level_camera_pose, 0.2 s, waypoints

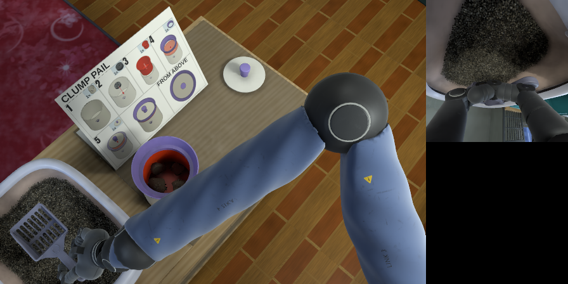R -350 1025 138, -63 77 8, -12 1 -99, 0, tips 0 -3 165, 15 -26 118, -15 32 178. Base. Camera 1173, 0 92 40, 100 0 0
R413756284437577508488501401000t500500500i500500500m500500500 B500500500

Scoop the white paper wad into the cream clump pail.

R411755284441581504490497401000t500506497m500484495
